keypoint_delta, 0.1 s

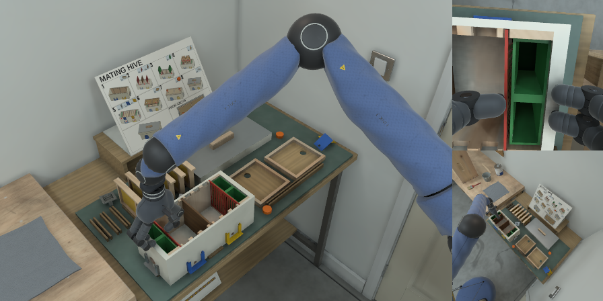R -202 1044 802, -3 100 -1, -73 -3 -68, 43, tips 0 -33 159, 15 33 160, -15 33 160. Base. Camera 1189, -1 66 75, 100 1 0

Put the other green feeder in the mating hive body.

R499496499497500498504501504t500500500i500500501m500499500 B500500500
